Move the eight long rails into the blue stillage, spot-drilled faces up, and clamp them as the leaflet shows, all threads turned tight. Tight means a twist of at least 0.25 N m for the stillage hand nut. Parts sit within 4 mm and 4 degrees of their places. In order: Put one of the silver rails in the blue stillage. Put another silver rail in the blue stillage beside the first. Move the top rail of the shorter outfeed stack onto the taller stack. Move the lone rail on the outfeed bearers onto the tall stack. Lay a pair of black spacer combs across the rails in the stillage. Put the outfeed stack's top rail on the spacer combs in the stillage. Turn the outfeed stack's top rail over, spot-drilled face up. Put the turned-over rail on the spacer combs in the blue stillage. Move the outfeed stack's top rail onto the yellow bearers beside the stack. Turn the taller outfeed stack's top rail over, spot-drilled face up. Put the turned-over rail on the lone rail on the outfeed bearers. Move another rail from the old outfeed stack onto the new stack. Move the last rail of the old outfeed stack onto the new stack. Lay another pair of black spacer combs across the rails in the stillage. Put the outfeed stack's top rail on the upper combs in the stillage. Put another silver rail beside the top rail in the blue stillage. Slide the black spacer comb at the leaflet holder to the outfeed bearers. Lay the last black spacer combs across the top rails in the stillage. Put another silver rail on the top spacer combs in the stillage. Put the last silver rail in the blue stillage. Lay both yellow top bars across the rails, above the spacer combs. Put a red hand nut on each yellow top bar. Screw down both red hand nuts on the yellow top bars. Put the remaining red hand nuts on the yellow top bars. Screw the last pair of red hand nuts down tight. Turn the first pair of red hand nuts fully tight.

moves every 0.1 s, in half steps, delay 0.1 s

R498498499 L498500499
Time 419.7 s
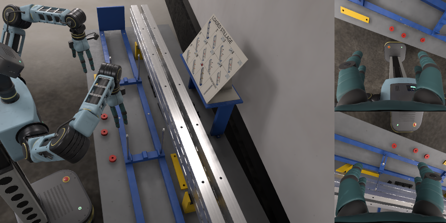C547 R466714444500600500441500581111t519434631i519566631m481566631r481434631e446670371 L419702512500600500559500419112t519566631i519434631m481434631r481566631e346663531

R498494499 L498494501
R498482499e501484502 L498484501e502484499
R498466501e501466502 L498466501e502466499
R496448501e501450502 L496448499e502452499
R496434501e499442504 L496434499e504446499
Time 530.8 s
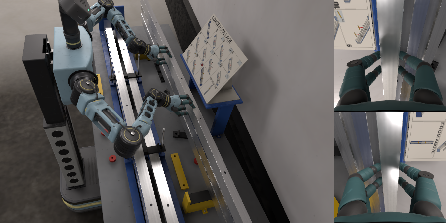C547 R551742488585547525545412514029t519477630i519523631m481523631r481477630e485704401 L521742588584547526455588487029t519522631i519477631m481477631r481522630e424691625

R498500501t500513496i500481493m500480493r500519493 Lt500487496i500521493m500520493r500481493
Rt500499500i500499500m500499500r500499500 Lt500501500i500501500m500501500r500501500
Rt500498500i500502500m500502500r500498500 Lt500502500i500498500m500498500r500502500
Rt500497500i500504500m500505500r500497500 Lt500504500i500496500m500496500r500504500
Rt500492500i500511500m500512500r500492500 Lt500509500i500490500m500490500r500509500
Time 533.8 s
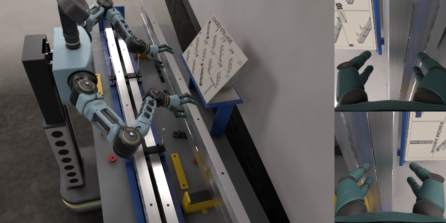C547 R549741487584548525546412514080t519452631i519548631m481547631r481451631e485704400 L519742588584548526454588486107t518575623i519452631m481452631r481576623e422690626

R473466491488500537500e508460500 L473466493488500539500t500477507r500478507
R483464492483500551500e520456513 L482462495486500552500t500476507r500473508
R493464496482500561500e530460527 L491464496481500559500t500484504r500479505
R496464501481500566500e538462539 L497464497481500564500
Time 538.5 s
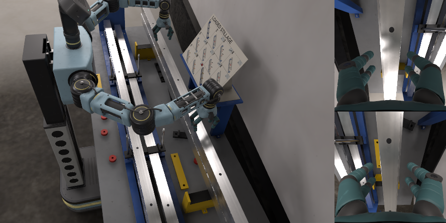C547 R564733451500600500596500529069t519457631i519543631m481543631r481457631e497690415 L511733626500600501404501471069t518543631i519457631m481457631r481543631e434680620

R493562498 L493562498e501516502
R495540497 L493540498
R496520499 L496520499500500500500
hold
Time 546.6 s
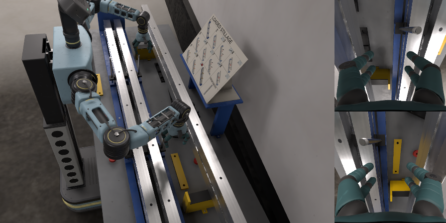C547 R539750443499600500596500529068t519458631i519542631m481542631r481458631e480693394 L486750618499600500404499471068t519542631i519458631m481458631r481542631e410686628

R617444538 L618446535e611468473
R619454539 L619456537
R617464540 L619464537
R596474531 L597474529
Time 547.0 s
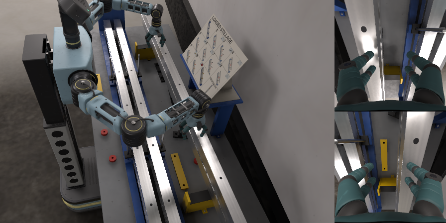C547 R559742449499600500596501529068t519458631i519542631m481542631r481458631e494692409 L506742624499600500404499471068t519542631i519458631m481458631r481542631e429682623

R562484520 L563484517
R529492508 L529492508
hold
hold
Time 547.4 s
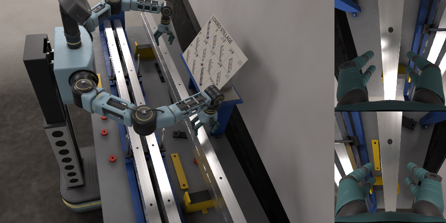C547 R567740452499600500596501529068t519458631i519542631m481542631r481458631e498691418 L514740627500600500404500471068t519542631i519458631m481458631r481542631e437681619

hold
hold
hold
hold
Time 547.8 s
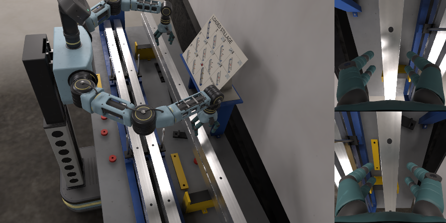C547 R567740452500600500596500529068t519458631i519542631m481542631r481458631e498691418 L514740627500600500404500471068t519542631i519458631m481458631r481542631e437682619

hold
hold
hold
R498498499
hold
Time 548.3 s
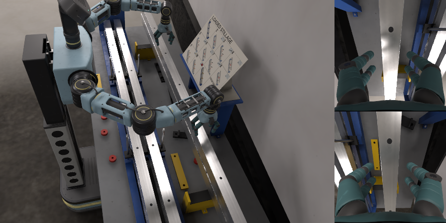C547 R567740452500600500596500529068t519458631i519542631m481542631r481458631e498691418 L514740627500600500404500471068t519542631i519458631m481458631r481542631e437682619

hold
R496528499 L496530499
R494558500 L493558498
R493572498 L493572498
R496562499 L496562499
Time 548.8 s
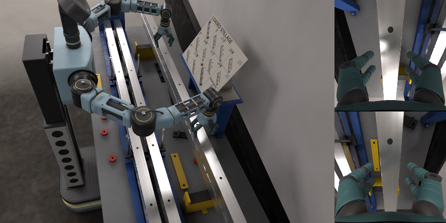C547 R567747452500600500596500529068t519458631i519542631m481542631r481458631e498694417 L514748627500600500404500471068t519542631i519458631m481458631r481542631e437684619

R498540499 L498540499
hold
L498506499
hold
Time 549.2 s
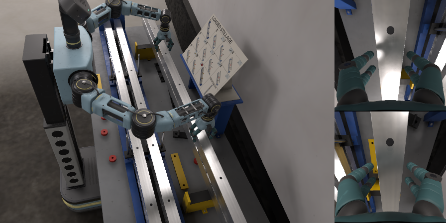C547 R567753452500600500596500529068t519458631i519542631m481542631r481458631e498696417 L514753627500600500404500471068t519542631i519458631m481458631r481542631e438686619

R498500499
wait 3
Rt500506501i500495500m500496500r500505500 Lt500495500i500504500m500505500r500495500
hold
Rt500505500i500495500m500495500r500505500 Lt500495500i500504500m500505500r500495500
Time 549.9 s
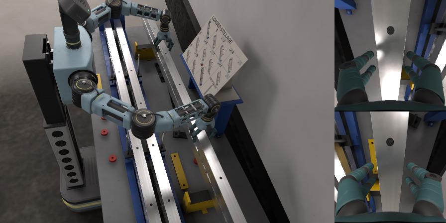C547 R567753452500600500596500529063t519461631i519540631m481540631r481460631e498696417 L514753627500600500404500471064t519539631i519459631m481460631r481540631e438687619

Rt500505500i500495500m500496500r500505500 Lt500495500i500504500m500505500r500495500
Rt500505500i500495500m500495500r500505500 Lt500495500i500505500m500505500r500495500
Rt500505500i500495500m500495500r500505500 Lt500495500i500505500m500505500r500495500
Rt500505500i500495500m500495500r500505500 Lt500495500i500505500m500505500r500495500
